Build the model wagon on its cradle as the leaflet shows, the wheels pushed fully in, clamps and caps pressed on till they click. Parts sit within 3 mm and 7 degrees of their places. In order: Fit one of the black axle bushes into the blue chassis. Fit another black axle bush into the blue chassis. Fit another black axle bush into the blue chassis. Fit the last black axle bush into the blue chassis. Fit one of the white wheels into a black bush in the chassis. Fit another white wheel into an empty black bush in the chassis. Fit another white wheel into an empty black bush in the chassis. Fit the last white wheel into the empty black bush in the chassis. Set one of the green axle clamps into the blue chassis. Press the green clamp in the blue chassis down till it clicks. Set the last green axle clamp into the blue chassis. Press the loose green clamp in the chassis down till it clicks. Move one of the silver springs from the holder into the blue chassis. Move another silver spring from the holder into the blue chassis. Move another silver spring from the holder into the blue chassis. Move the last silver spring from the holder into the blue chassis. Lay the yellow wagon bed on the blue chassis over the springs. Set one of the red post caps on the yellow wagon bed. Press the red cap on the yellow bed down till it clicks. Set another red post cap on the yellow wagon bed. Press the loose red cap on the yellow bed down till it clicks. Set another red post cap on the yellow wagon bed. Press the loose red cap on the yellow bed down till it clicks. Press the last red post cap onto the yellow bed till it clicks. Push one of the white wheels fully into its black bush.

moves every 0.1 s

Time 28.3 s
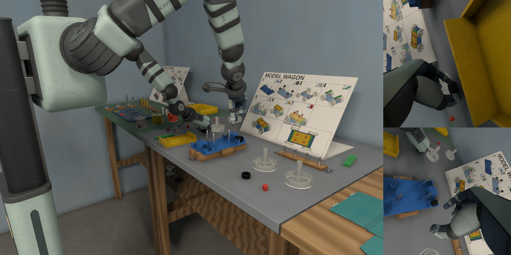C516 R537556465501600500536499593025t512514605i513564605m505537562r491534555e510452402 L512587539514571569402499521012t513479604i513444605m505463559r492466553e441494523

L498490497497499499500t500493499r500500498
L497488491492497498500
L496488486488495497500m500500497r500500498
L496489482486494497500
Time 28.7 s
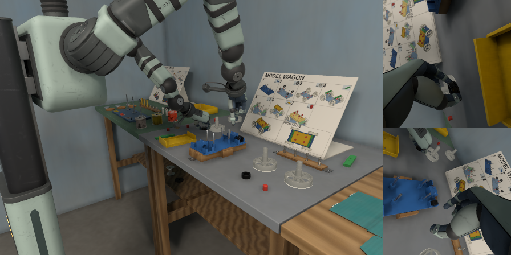C516 R537556465501600500536499593025t512514605i513564605m505537562r491534555e510452402 L511583534513579560401504515012t512479604i513444605m506463556r492466551e439489526

L496490481484494497500
L496490481484494496500r500499498
L495491481484494496500
L495492480483494497500
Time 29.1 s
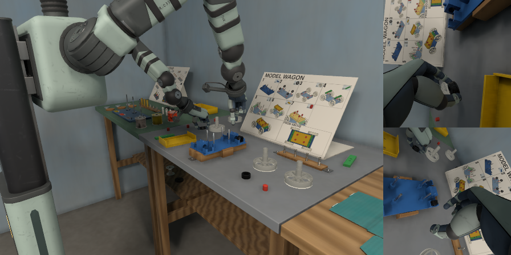C516 R537556465501600500536499593025t512514605i513564605m505537562r491534555e510452402 L510579525512591540401511504012t512479604i513444605m506463554r492465549e436486530

L495492481484493497500
L496493481484493496500
L496493480484494496500e489505511
L495493481484494496500e490506511
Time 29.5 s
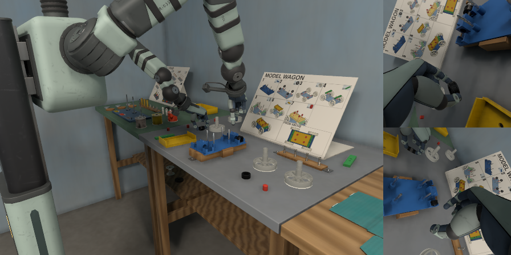C516 R537556465501600500536499593025t512514605i513564605m505537562r491534555e509452401 L508576516513598517402515491012t512479604i513444605m506463554r492465548e432486534

L494494481484494496500
L495494481484494496500
L496495480484494496500
L495495480483494496500
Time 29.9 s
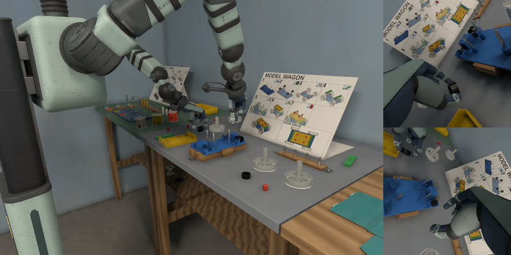C516 R537556465501600500536499593025t512514605i513564605m505537562r491534555e510452402 L506573507518598495404516478012t512479604i513444605m506463554r492465548e428488538

L495495481483494497500
L495495481484494496500
L494497480484494496500
L495497481484494496500
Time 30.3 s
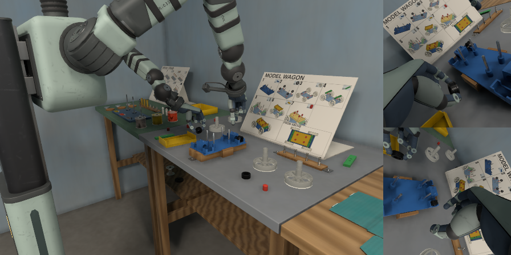C516 R537556465501600500536499593025t512514605i513564605m505537562r491534555e510452402 L505572497523593472407513465012t512479604i513444605m506463554r492465548e425492541

L495497481484494496500
L495497480484494496500
L495499480484494496500e493518504
L495500480484494496500e492523503
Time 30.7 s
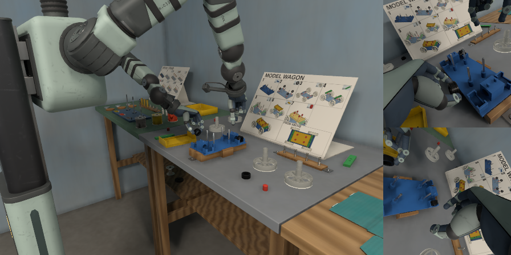C516 R537556465501600500536499593025t512514605i513564605m505537562r491534555e509452402 L503571488531583453411507454012t512479604i513444605m506463554r492465548e422498543

L495501482485494496500e493521502
L495503484486495497500e496517500
L496506487489497498500e497517499
L497508491493498498500
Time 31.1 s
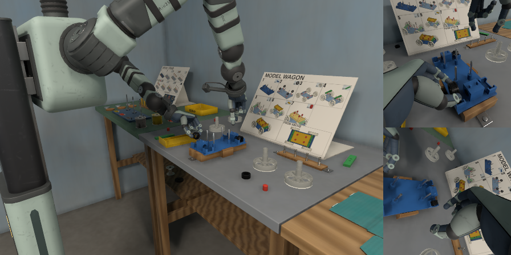C516 R537556465501600500536499593025t512514605i513564605m505537562r491534555e509452401 L502572482537572441415501448012t512479604i513444605m506463554r492465548e420506544

L498506495
L498503498499499499500
hold
hold
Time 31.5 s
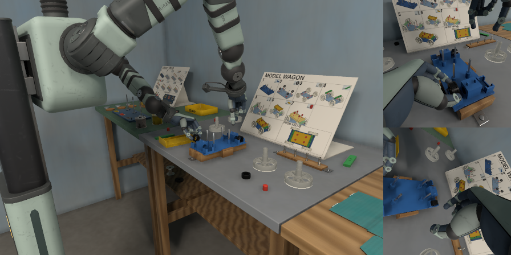C516 R537556465501600500536499593025t512514605i513564605m505537562r491534555e509452401 L501574481539570440416501446012t512479604i513444605m506463554r492465548e419509543

hold
L499501499501500501500t502492499r500499500
L500502499501499502500
L500501499501499502500
hold
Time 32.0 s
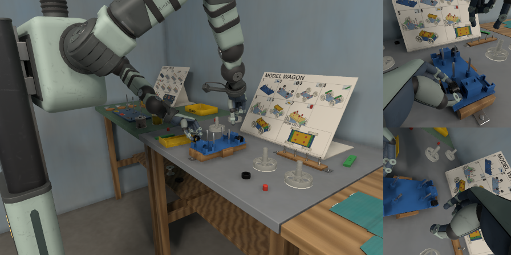C516 R537556465501600500536499593025t512514605i513564605m505537562r491534555e509452401 L502574480538572441416500446012t514479605i513444605m506463554r492464548e421509543

hold
hold
L498500500500503499500t500493498i501507499
L498501500500505499500
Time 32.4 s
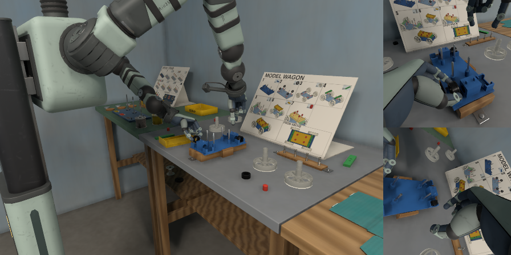C516 R537556465501600500536499593025t512514605i513564605m505537562r491534555e509452401 L501575480536572441415500448012t514478605i513443605m506463554r492464548e420509543

hold
L499500501500501500500
hold
hold
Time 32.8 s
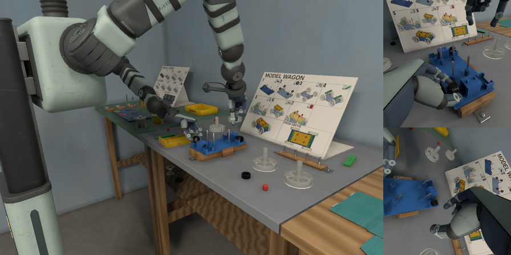C516 R537556465501600500536499593025t512514605i513564605m505537562r491534555e509452401 L501575481535572440414500450012t513478604i513443606m506463554r492464548e420508543

L498499500501498500500
L498500499501497500500
L499501499500498500500
L499503500
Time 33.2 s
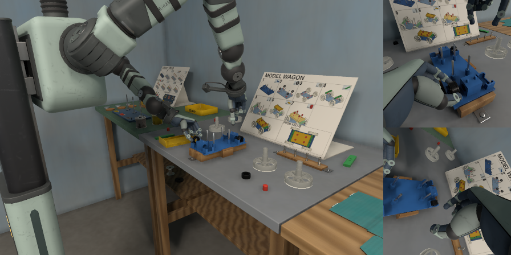C516 R537556465501600500536499593025t512514605i513564605m505537562r491534555e509452401 L501576480537572441415500447012t513478604i513443606m506463554r492464548e421509543

hold
hold
hold
Lt499496499i500504499
Lt501500500i500501500
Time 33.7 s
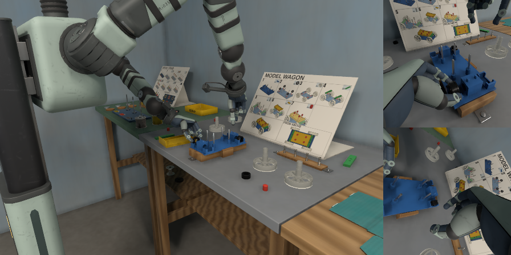C516 R537556465501600500536499593025t512514605i513564605m505537562r491534555e509452401 L501576481536572441415500447013t513479604i513443605m506463554r492464548e421509543

Lt500501500i500499500
hold
Lt500501500i500499500
Lt500501500i500499500
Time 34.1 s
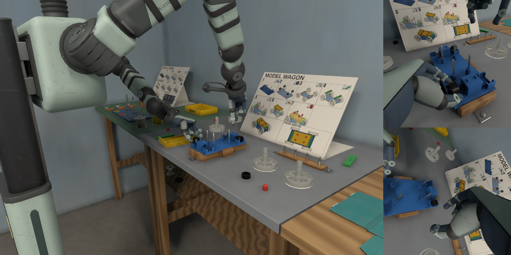C516 R537556465501600500536499593025t512514605i513564605m505537562r491534555e509452401 L501576481536572441415500447015t513480605i513442606m506463554r492464548e421509543

Lt500505500i500495500
Lt500506500i500493500m500500504r500501503
Li500495500m500500505r500502505
Lt499503500m500500505r500502505
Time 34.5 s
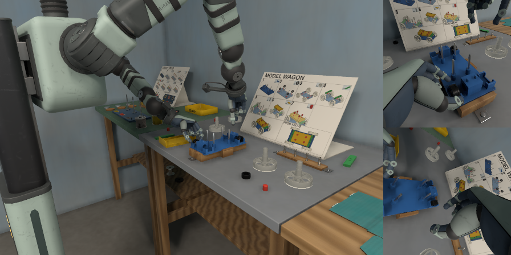C516 R537556465501600500536499593025t512514605i513564605m505537562r491534555e509452401 L501576481536572441415500447023t513486605i512436606m506463558r492466552e421509543

Lm500500504r500501504
Lm500500503
L499496500r500500502
L499490500
L493484505
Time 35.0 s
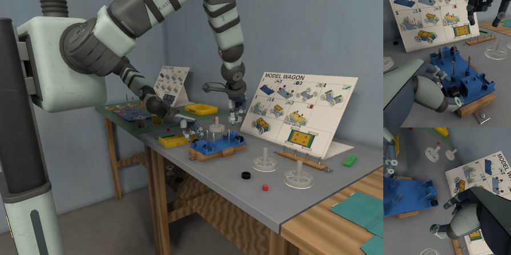C516 R537556465501600500536499593025t512514605i513564605m505537562r491534555e509452401 L502574481537572441415500447024t512486605i512436606m505463562r492466555e421508543

L483481516
L474480526e468484520
L468480533e459483521
L465480536500500500500e452483520
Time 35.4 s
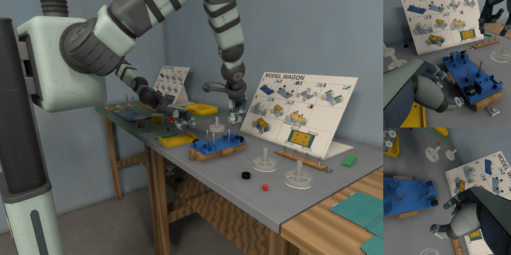C516 R536556465501600500536499593025t512514605i513564605m505537562r491534555e509452402 L492566491537572442415500447024t512486605i512436606m505463562r492466556e408501551

L464481536
L464482536
L465481536
L465482536
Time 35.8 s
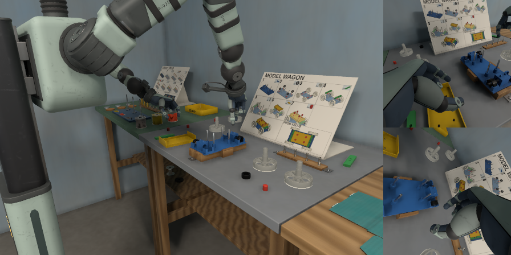C516 R536555466501600500536499593025t512514605i513564605m505537562r491534555e509452401 L477558508537573442415501447024t512486605i512436606m505463562r492466556e385493558

L465483537
L465484537
L465485536
L466486534
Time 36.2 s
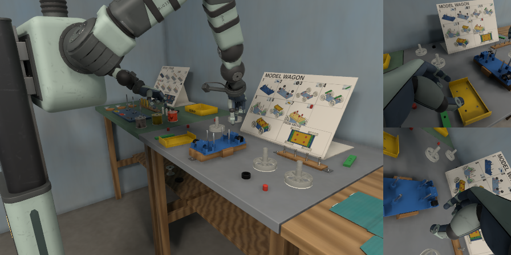C516 R536555466501600500536499593025t512514605i513564605m505537562r491534555e509453402 L463551525537573442415501447024t512486605i512436606m505463562r492466556e360489555

L470489530
L477493524
L485497517
L491499509
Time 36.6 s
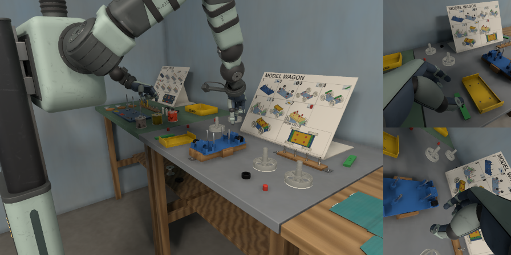C516 R536555466501600500536499593025t512514605i513564605m505537562r491534555e509453402 L453548536537573442415501447024t512486605i512436606m505463562r492466556e347491551

hold
hold
hold
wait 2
L500500498
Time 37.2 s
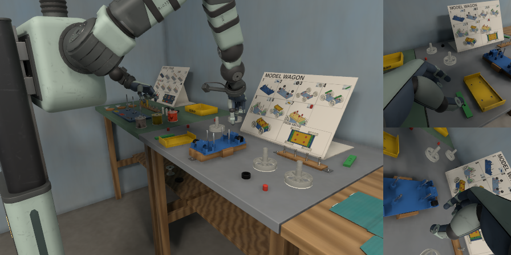C516 R536555466501600500536499593025t512514605i513564605m505537562r491534555e509453402 L452548537536573442415500447024t512486605i512436606m505463562r492466556e346491550

L501500498
hold
hold
L499499499
hold
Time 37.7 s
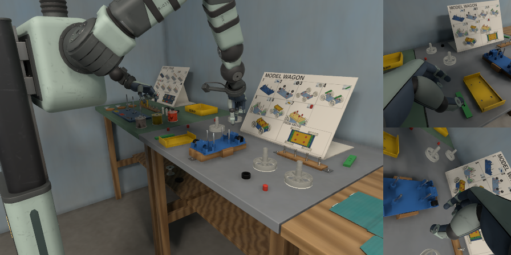C516 R536555466501600500536499593025t512514605i513564605m505537562r491534555e509453402 L452548537536573442415500447024t512486605i512436606m505463562r492466556e346491551

B500501495
B501503487
B501505477
B502507468
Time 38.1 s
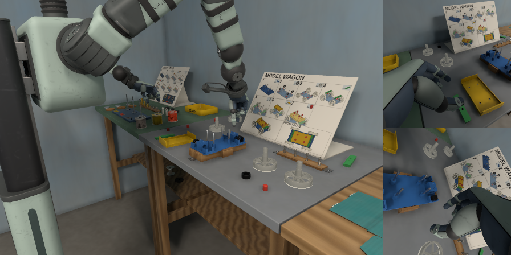C516 R537555460501600500540499592025t512514605i513564605m505537562r491534555e508453399 L457548536534573440413500452024t512486605i512436606m505463562r492466556e350491554

B503509459
B503511451
B503512443
B504513437
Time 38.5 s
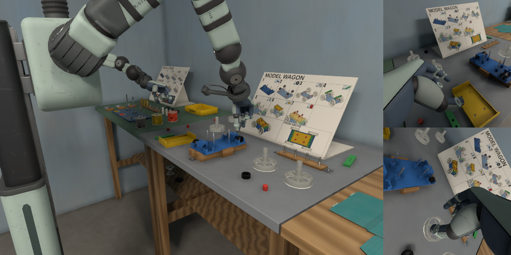C516 R538555443501600500554499584025t512514605i513564605m505537562r491534555e500453388 L470548530524573436406500466024t512486605i512436606m505463562r492466556e367491564

B505514432
B505516427
B505517423
B505517421
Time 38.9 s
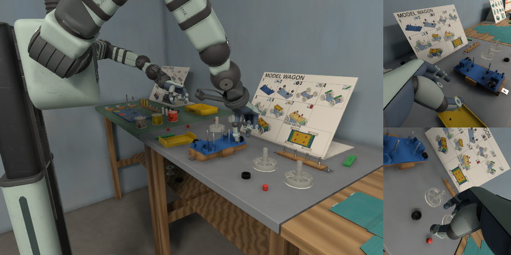C516 R534556418501600500572499570025t512514605i513564605m505537562r491534555e485453373 L488548519508573432401500488024t512486605i512436606m505463562r492466556e394491574

B506517420
B506517420
B505516421
B505516424
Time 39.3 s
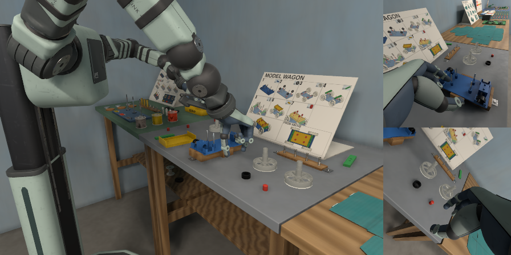C516 R524556393501600500586499550025t512514605i513564605m505537562r491534555e466453361 L504548502492573432401500513024t512486605i512436606m505463562r492466556e426491579

B505516428
B504515432
B504513437
B504512444
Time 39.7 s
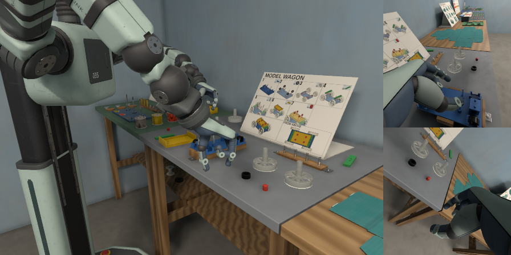C516 R512555375501600500595499532025t512514605i513564605m505537562r491534555e447453356 L513548486478573435405500532024t512486605i512436606m505463562r492466556e454491576

B503510451
B502509459
B502507468
B501505477
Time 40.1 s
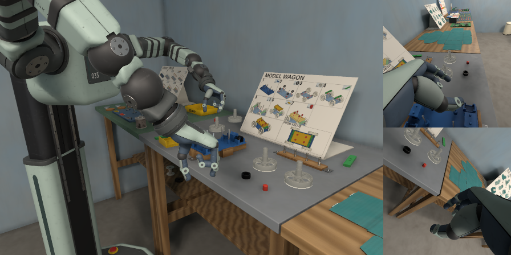C516 R503555366501600500598499521025t512514605i513564605m505537562r491534555e435453354 L517548475471573438410500543024t512486605i512436606m505463562r492466556e470491572

B501503486
hold
hold
hold
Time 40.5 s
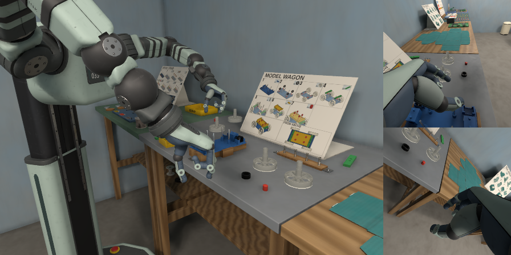C516 R502555365501600500598499519025t512514605i513564605m505537562r491534555e433453354 L518548474470573438410500544024t512486605i512436606m505463562r492466556e474491571

hold
R505501513496497498500 L482498496
R511504526493493495500 L466498494
R515507535490491494500 L460500506
